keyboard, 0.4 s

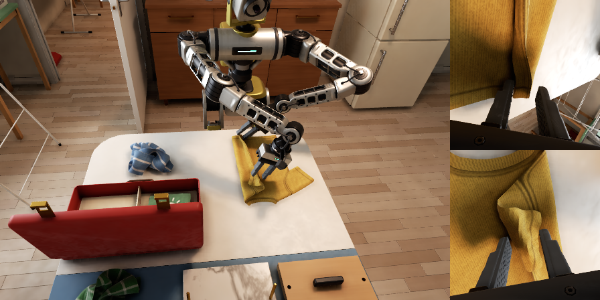R 152 801 731, -42 91 -4, -90 -42 -10, 36. L 100 805 955, -70 71 -7, -70 -70 -8, 28. Base. Camera 841, 2 68 73, 100 -3 0

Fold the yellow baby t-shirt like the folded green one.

R> d7 r40 i1 l7 L> d25 r33 w2 i1 l9 z3
